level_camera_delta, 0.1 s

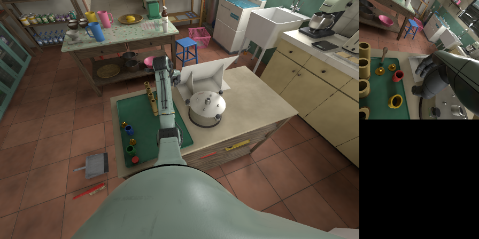R -53 585 687, 1 100 -2, 37 1 93, 39, tips 19 27 148, 31 85 150, 8 85 149, -13 48 80. Base. Head -9 54. Camera 1544, 0 81 59, 100 0 0

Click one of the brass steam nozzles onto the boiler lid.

R473502543501484501499t500500500i500500500m500500500r500500499 B500500500 E500500
